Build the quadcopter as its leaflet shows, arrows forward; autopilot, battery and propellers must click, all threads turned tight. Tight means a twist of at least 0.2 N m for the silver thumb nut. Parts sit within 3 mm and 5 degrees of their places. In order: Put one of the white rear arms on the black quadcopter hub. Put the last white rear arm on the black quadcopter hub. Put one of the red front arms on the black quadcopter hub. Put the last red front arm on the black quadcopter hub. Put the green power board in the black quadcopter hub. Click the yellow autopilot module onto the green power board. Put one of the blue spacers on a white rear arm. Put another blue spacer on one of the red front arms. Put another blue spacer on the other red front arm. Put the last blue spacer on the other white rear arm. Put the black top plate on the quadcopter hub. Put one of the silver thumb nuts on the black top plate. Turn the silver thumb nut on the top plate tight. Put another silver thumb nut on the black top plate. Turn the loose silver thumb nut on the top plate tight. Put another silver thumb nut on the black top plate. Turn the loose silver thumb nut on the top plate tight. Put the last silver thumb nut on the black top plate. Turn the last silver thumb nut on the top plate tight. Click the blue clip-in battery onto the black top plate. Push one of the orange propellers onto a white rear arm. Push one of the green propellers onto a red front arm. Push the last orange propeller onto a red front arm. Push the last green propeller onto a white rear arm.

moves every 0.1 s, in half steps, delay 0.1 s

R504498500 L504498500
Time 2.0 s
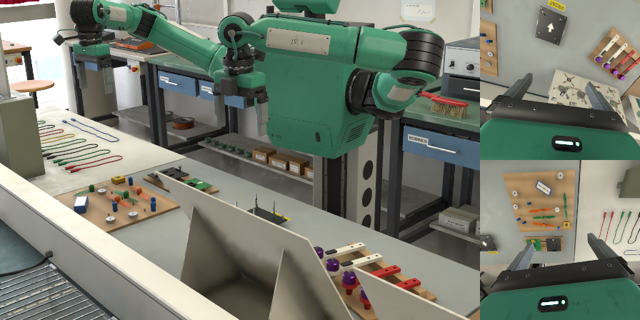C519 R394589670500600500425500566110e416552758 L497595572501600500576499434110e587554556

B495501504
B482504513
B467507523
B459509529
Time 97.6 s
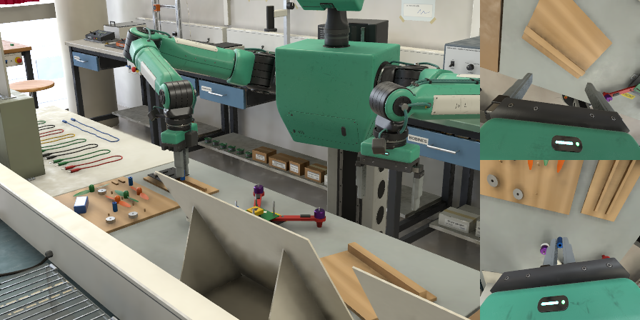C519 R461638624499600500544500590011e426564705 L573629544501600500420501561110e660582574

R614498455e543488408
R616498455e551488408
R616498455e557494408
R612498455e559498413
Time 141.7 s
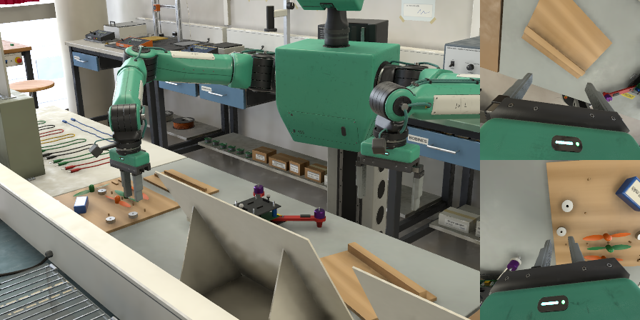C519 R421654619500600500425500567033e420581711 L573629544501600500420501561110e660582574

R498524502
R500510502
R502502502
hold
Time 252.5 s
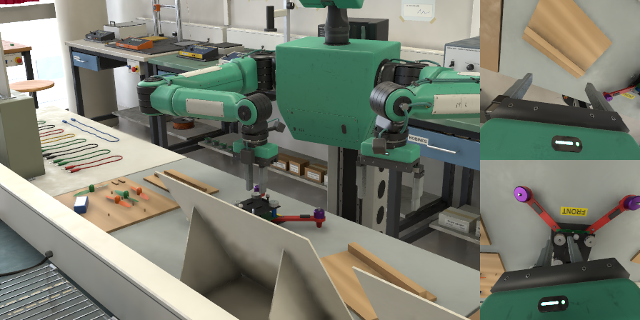C519 R503648615499600500596501471030e435597677 L573629544501600500420501561110e660581574

R498496502500384498500
R500498504500384500500
R500498502500382500500
R500498502500382500500
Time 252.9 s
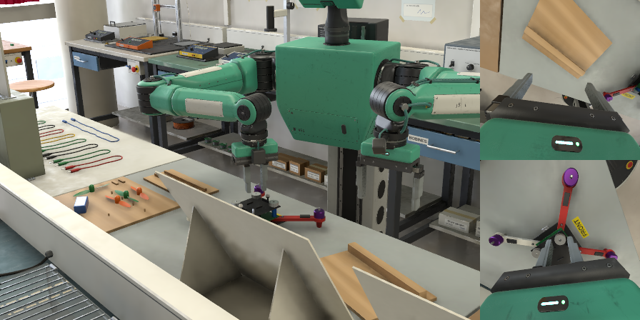C519 R503647615500600500583500556030e435597677 L573629544501600500420501561110e660581574

R500498502500382500500
R500500504500384500500
R500498504500384500500
R500498502500382498500
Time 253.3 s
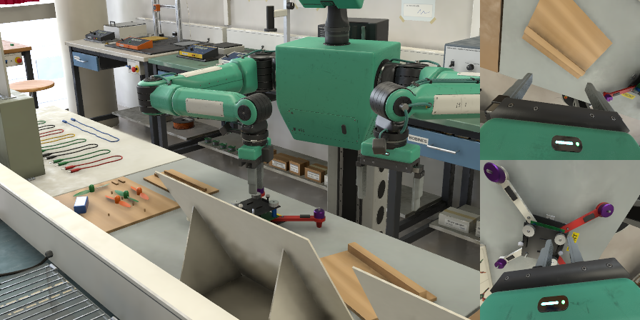C519 R503648615499600500520500598030e435596677 L573629544501600500420501561110e660581574

R500498502500382498500
R498498504500384500500
R498498504498382500500
R500498502500382500500
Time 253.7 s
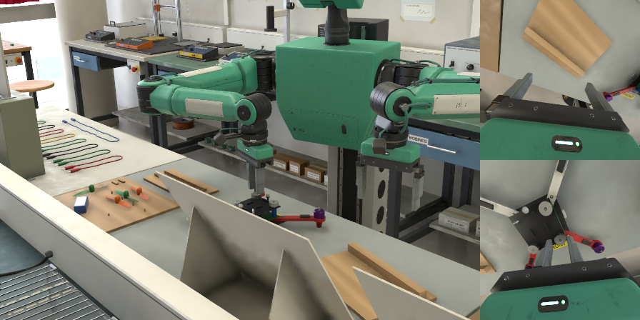C519 R503647615500600500437500577030e435596677 L573629544501600500420501561110e660581574

R500500502500384500500
R500504502500384500500
R500510504500382500500
R500512504500382500500
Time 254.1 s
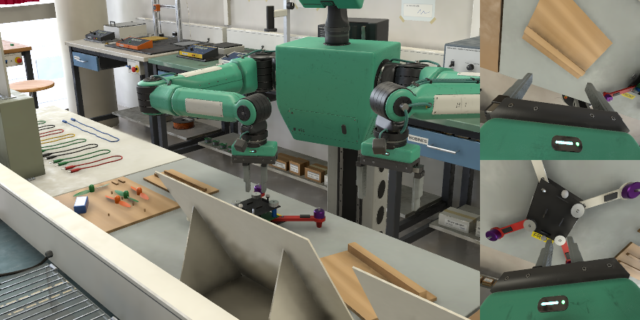C519 R503649615500600500401500488030e435597677 L573629544501600500420501561110e660581574

R500512502500390500500
R500508502500432500500
hold
R498498504498496500500
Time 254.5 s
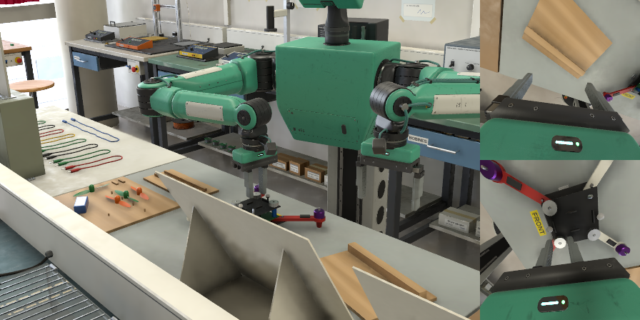C519 R503651615500600500420500440030e435598677 L573629544501600500420501561110e660581574

hold
R500498502
R500498502500510500488
R500500502500550500500
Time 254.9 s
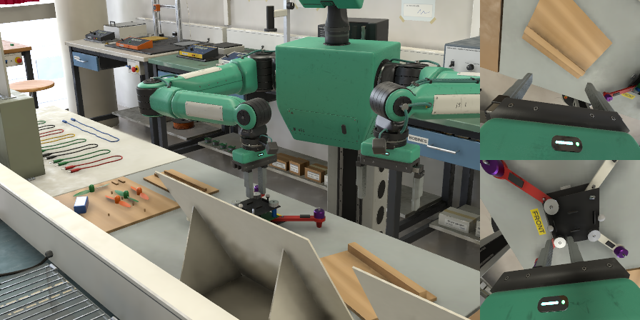C519 R503651615500600500419500442023e435598677 L573629544501600500420501561110e660581574

R500500502500594500500
R500500502500614500500
R500500502500618500493
R500500502500618500500
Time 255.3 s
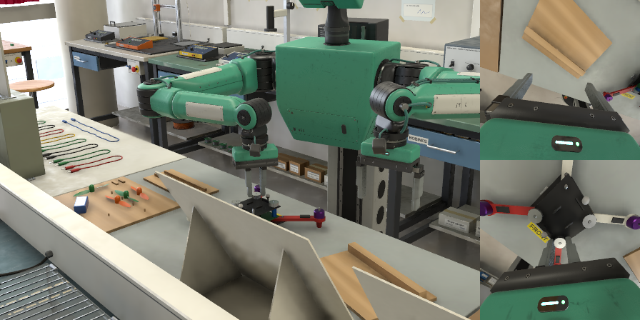C519 R503651615500600500401500516023e435599677 L573629544501600500420501561110e660581574

R500500502500616500504
R500500502500616500500
R500500502500618500500
R500500502500618500500
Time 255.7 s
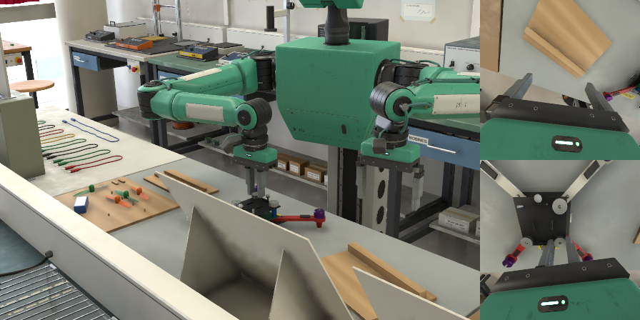C519 R503651615500600500441500581023e435601677 L573629544501600500420501561110e660581574

R500500502500618500500
R498500502500618500500e500502500
R498500502500618500500
R500500502500618500500
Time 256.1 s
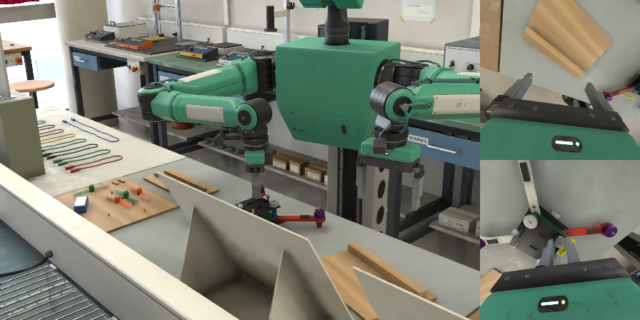C519 R503651615500600500537500593023e435601677 L573629544501600500420501561110e660581574

R500500502500618500500
R500500502500616500500
R500500502498616500500
R500500502498618500500
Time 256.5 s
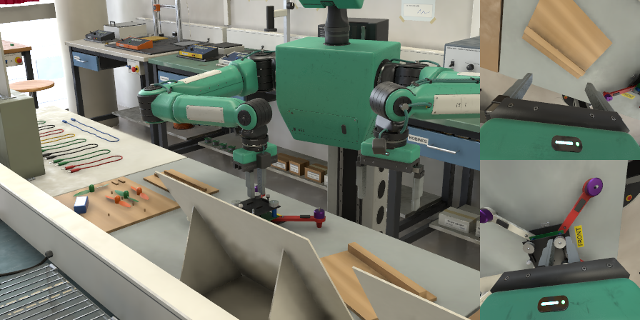C519 R503651615500600500591500541023e435603677 L573629544501600500420501561110e660581574

R498500502500618500500
R498500502500618500500
R500500502500618500500
R500500502500618500500
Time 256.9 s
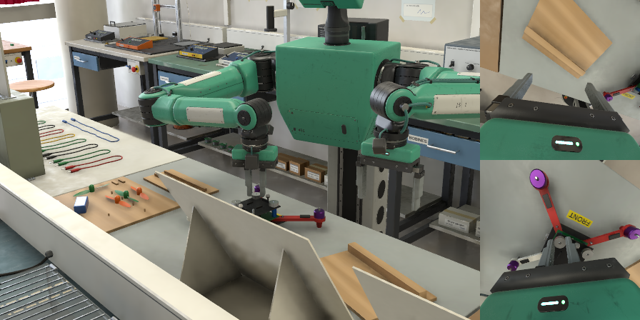C519 R503651615500600500589500454023e436606677 L573629544501600500420501561110e660581574

R500500502498618500500
R500500502500616500500
R500500502500616500500e500504500
R500500502500618500500
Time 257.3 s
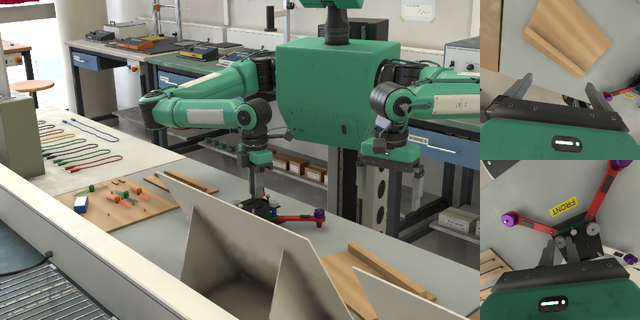C519 R503651615500600500510500400023e436608677 L573629544501600500420501561110e660581574

R498500502500610500500
R498500502500568500500
R500500502500524500500
hold
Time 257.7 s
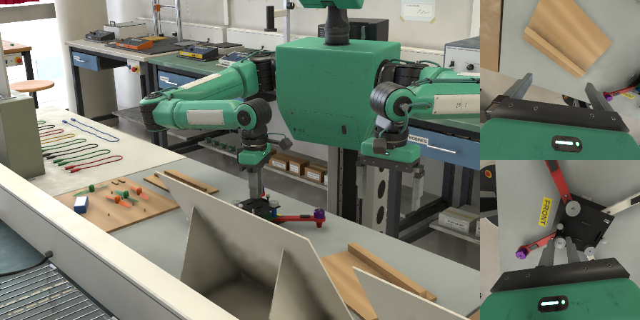C519 R503651615500600500458500409023e436609677 L573629544501600500420501561110e660581574

hold
R500498502500500500510
R500498502500500500507
hold
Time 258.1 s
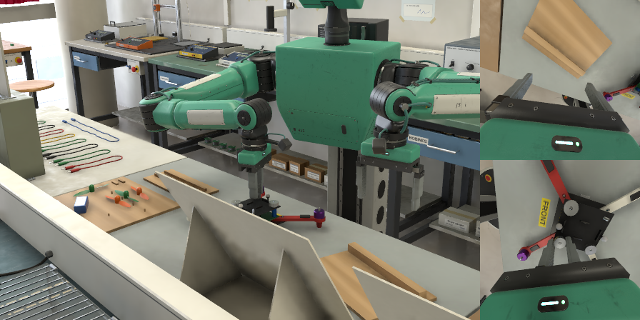C519 R503651615500600500457500410033e436609677 L573629544501600500420501561110e660581574

hold
R500498504500490500500
R500492504500450500500
R498486502498406500500
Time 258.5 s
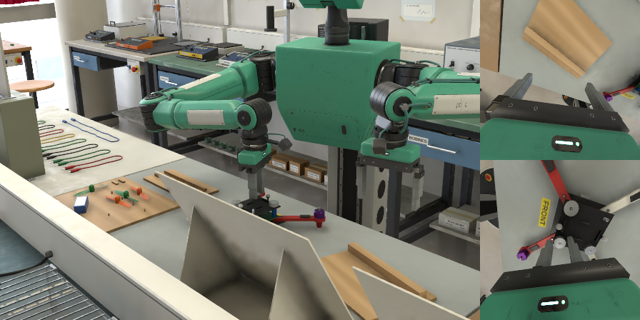C519 R503650615500600500473500404030e436608677 L573629544501600500420501561110e660581574

R498484502498386500500
R500486504500384500500
R500490504500384500500
R500494502500382500500
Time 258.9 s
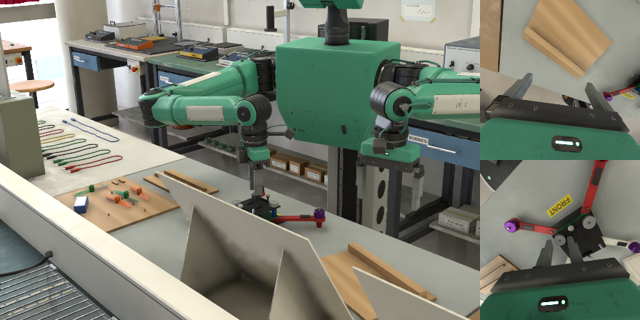C519 R503648615500600500547500412030e436605677 L573629544501600500420501561110e660581574

R500498502500382500500
R500498502500384500500
R498498504500384500500
R498498504498382500500
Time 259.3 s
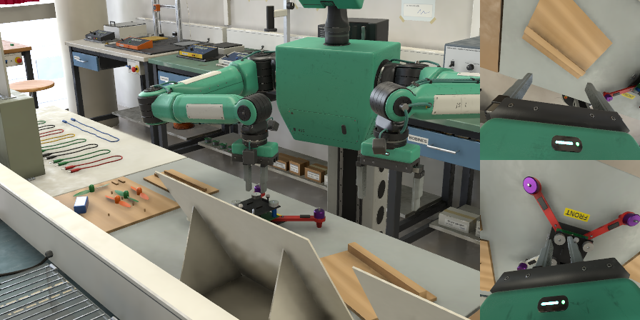C519 R503648615500600500598500480030e436603677 L573629544501600500420501561110e660581574

R500498502498382500500
R500498502500384500500
R500498502500384500500
R500500502500382500500
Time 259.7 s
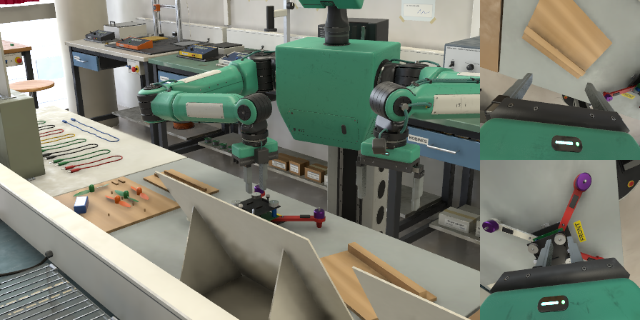C519 R503647615499600500577500564030e435602677 L573629544501600500420501561110e660581574

R500500504500382500500
R500498504500384500500
R500498504500384500500
R500498502500382500500
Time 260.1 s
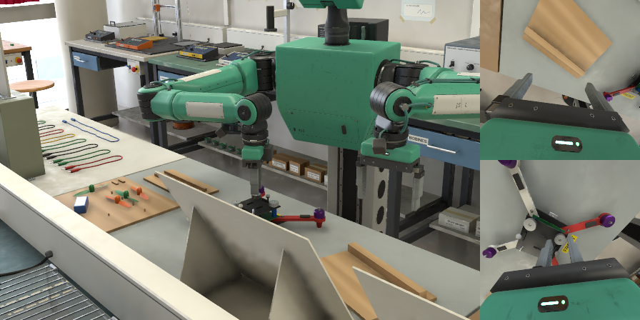C519 R503648615500600500499500600030e435601677 L573629544501600500420501561110e660581574

R498498502500382500500
R498498502500384500500
R500498504500384500500
R500498504500382500500
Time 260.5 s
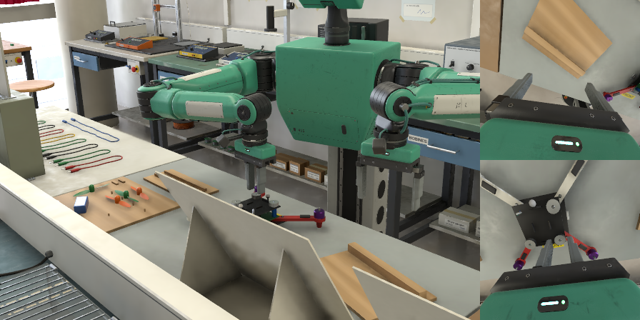C519 R503648615500600500415500553030e435600677 L573629544501600500420501561110e660581574

R500504502500382500500
R500510502500384500500
R500514502500384500500
R498512502500390500500
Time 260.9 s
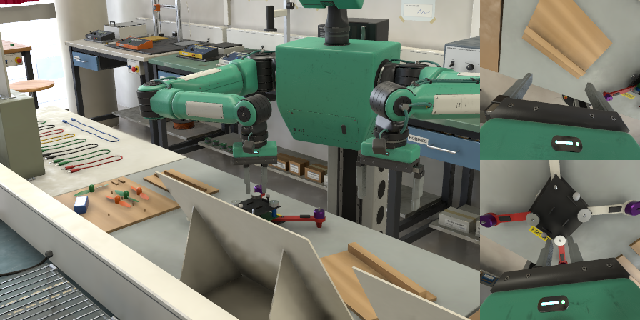C519 R503649615500600500402500479030e435600677 L573629544501600500420501561110e660581574

R498506504500432500500
R500502504498476500500
hold
R500498502
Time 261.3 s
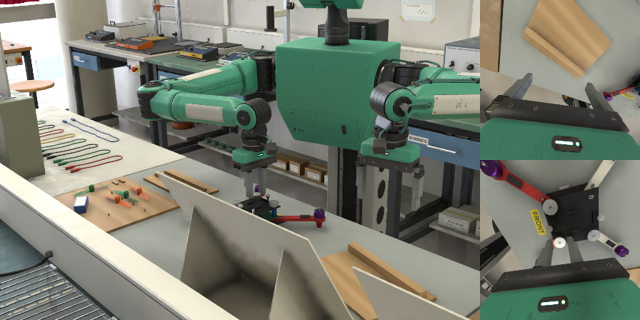C519 R503651615500600500420500440030e435600678 L573629544501600500420501561110e660581574

hold
hold
R500498504500550500488
R500498504500598500500e502500498
R500498502500616500500
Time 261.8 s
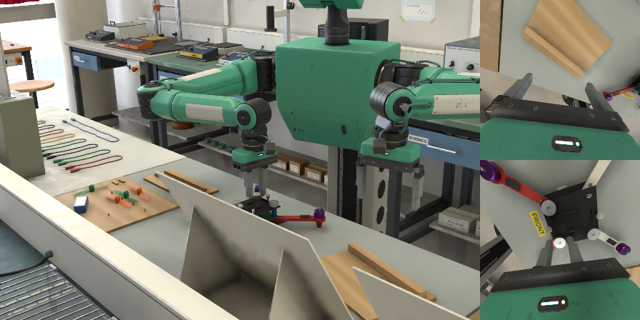C519 R503651615500600500404500473023e435600677 L573629544501600500420501561110e660581574

R500498502500618500500
R500498502500618500493
R498498502500616500500
R498500502500616500500
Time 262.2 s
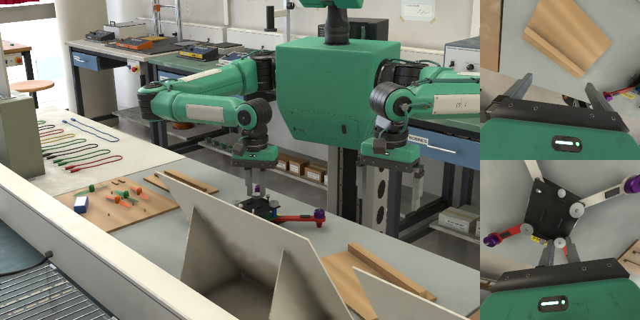C519 R503651615500600500413500548023e435602677 L573629544501600500420501561110e660581574

R498500502500618500500
R500498502500618500500
R500498502500618500500
R500498502500618500500
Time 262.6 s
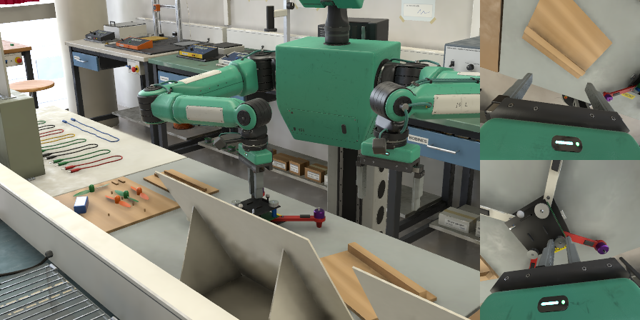C519 R503651615500600500482500598023e435604677 L573629544501600500420501561110e660581574

R500500502500616500500
R500500502500616500500
R500498502500618500500
R500498502500618500500e500504500
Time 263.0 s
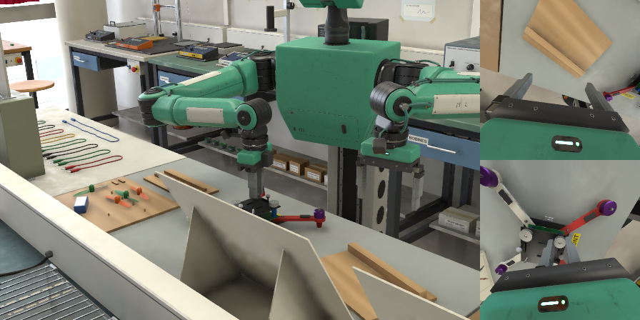C519 R503651615500600500573500568023e436606677 L573629544501600500420501561110e660581574

R498500502500616500500
R498500502498616500500
R498498502498618500500
R500498502500618500500
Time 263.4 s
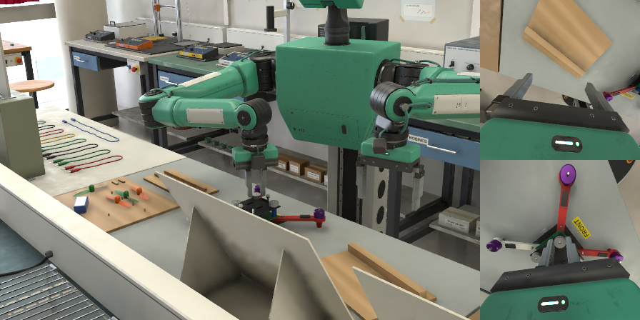C519 R503651615500600500600500497023e436607678 L573629544501600500420501561110e660581574

R500500502500618500500
R500498502500618500500
R500498502500616500500
R500498502500616500500
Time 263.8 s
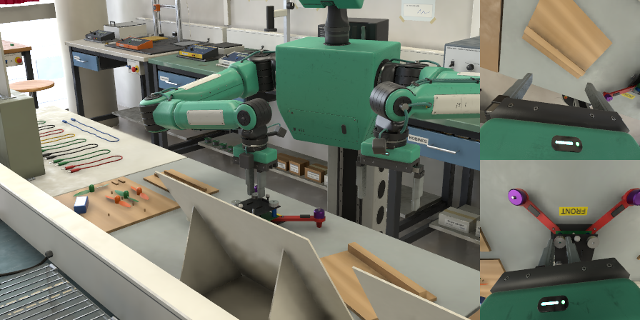C519 R503651615500600500560500420023e436610677 L573629544501600500420501561110e660581574

R500498502500618500500
R500498502500618500500
R500498502500608500500
R500498502500568500500
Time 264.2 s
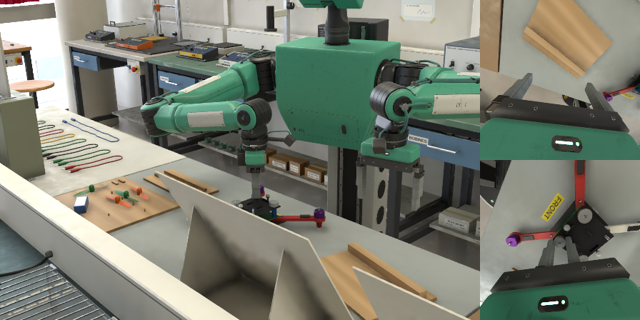C519 R503651615500600500477500403023e437614677 L573629544501600500420501561110e660581574

hold
R500498502500504500500
hold
hold
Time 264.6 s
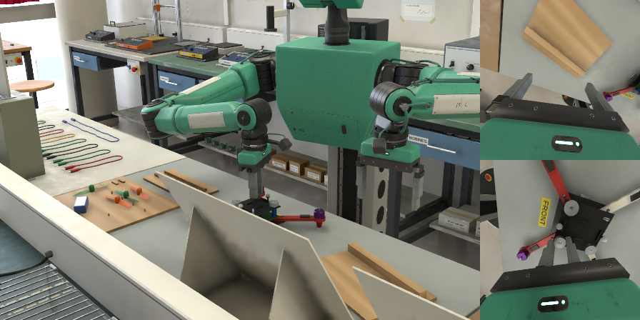C519 R503651615500600500458500409023e437614677 L573629544501600500420501561110e660581574

R500498502500500500510
R500498502500500500507
hold
hold
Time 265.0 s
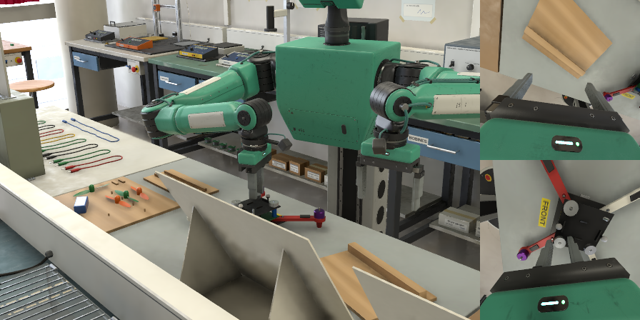C519 R503651614500600501458500409030e438614677 L573629544501600500420501561110e660581574

R498498504498492500500
R498492504498452500500
R500486504500410500500
R500484502500392500500
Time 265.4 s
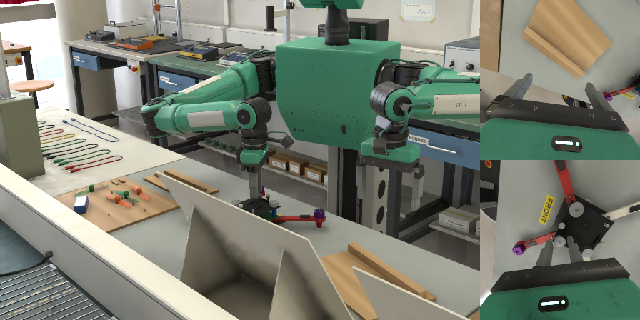C519 R503649615500600500492500400030e437612677 L573629544501600500420501561110e660581574

R500486502500390500500
R500490504500388500500
R500496504500388500500
R498498502500388500500
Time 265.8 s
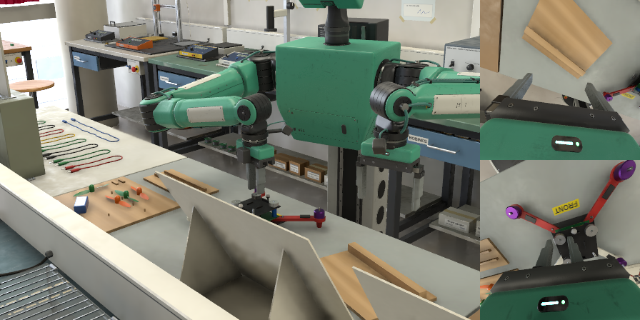C519 R503648615500600500569500428030e436608677 L573629544501600500420501561110e660581574

R498498502500390500500
R500498502500390500500
R500498504500388500500
R500498504500388500500
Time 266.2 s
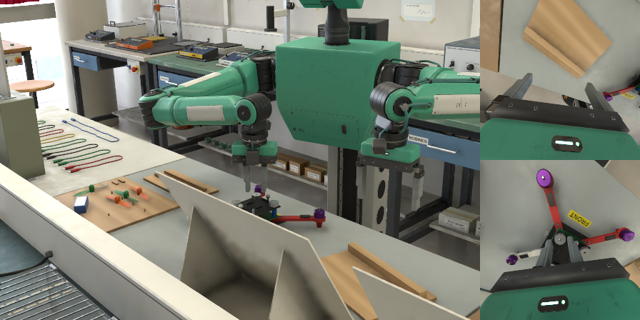C519 R503648615499600500599501514030e436606677 L573629544501600500420501561110e660581574

R500498502498388500500
R500498502500388500500
R500498504500388500500
R500498502500388498500
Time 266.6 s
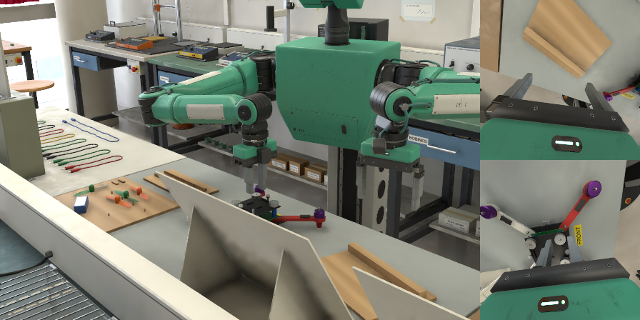C519 R503648615499600500563501578030e436604677 L573629544501600500420501561110e660581574

R498498502500390500500
R498498502500390500500
R500498504500388500500
R500498504500388500500
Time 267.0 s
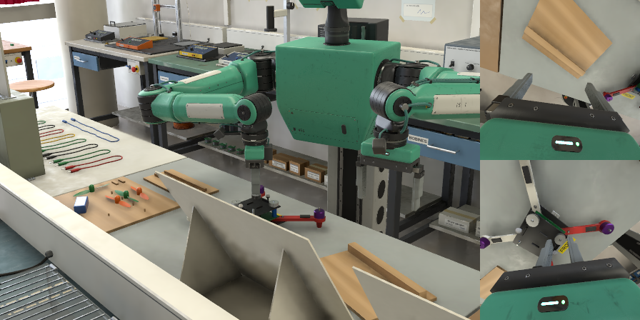C519 R503648615500600500484500599030e435603677 L573629544501600500420501561110e660581574

R500498502500388500500
R500498502500388500500
R500500504500388500500
R500504504500390500500
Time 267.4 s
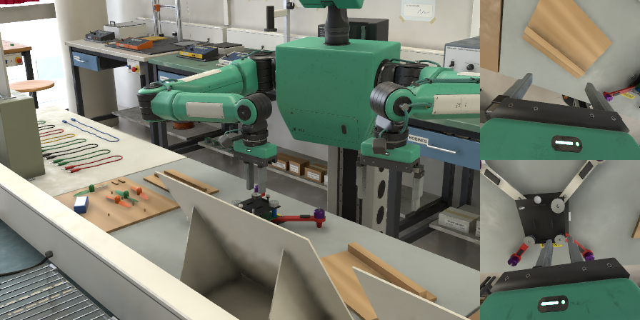C519 R503648615500600500415500553030e435601677 L573629544501600500420501561110e660581574

R498510502500390500500
R498514502500388500500
R500514504500396500500
R500508504500436500500
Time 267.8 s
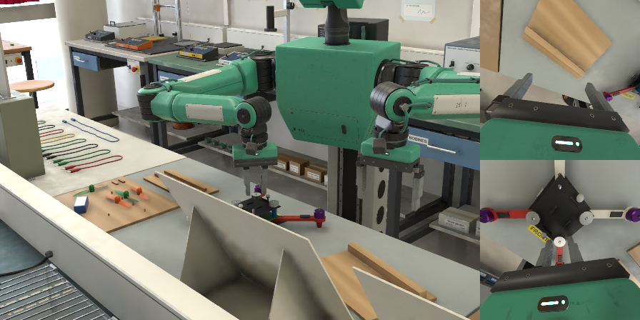C519 R503651615500600500405500468030e435602677 L573629544501600500420501561110e660581574

R500500502500478500500
hold
hold
R500498502500548500470
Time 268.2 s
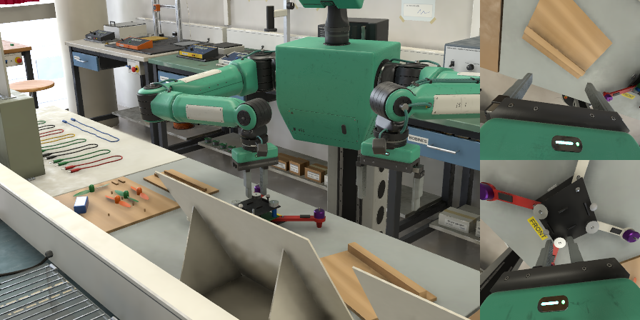C519 R503651615500600500406500465030e435602677 L573629544501600500420501561110e660581574

R500498504500596500500
R500500504500614500500
R498500502500616500500
R498500502500616500500
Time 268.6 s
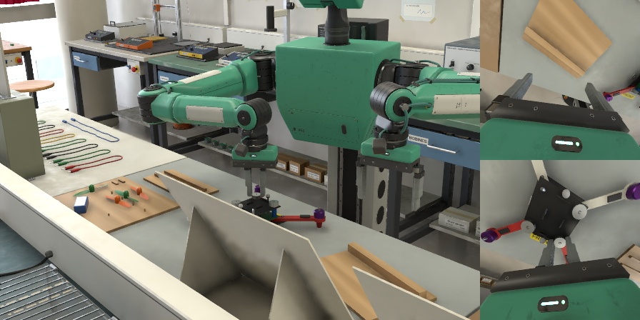C519 R503651615500600500409500542023e435603677 L573629544501600500420501561110e660581574

R500500502500616500500
R500500502500616500500
R500500502500616500500
R500500502500616500500
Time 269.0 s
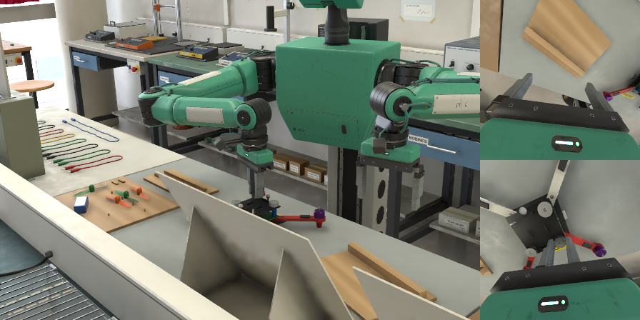C519 R503651615500600500474500597023e436605677 L573629544501600500420501561110e660581574

R500500502500614500500
R500500502500614500500
R500500502500616500500
R498500502500616500500
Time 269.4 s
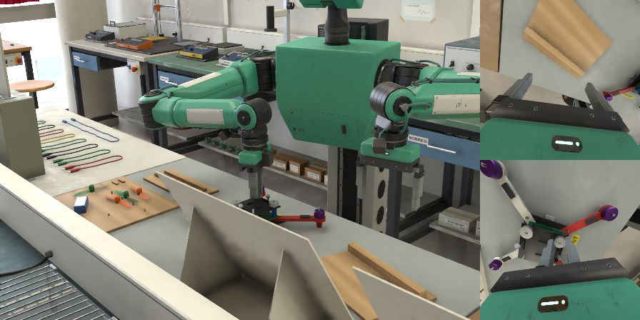C519 R503651615500600500566500575023e436608677 L573629544501600500420501561110e660581574

R498500502500616500500
R498500502500618500500
R498500502500618500500
R498500502500618500500e504508498
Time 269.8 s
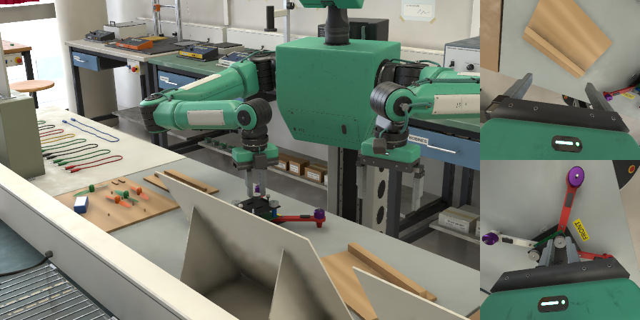C519 R503651615500600500600500499024e436610677 L573629544501600500420501561110e660581574

R498500502500618500500
R498498502500618500500
R498498502500618500500e498482498
R498498502500620502500
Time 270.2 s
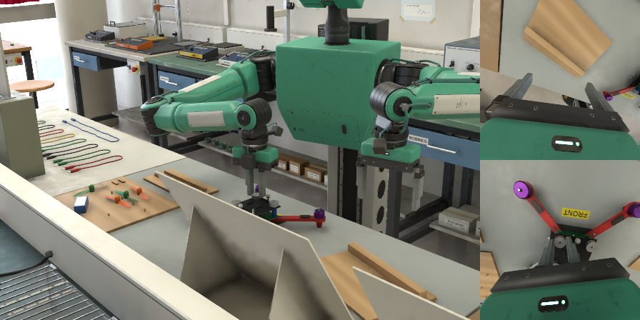C519 R503651615500600500571500430024e436610677 L573629544501600500420501561110e660581574

R498498504500616502500
R500498504500602500500
R500500502500590500500e500504500
R500500502500582500500
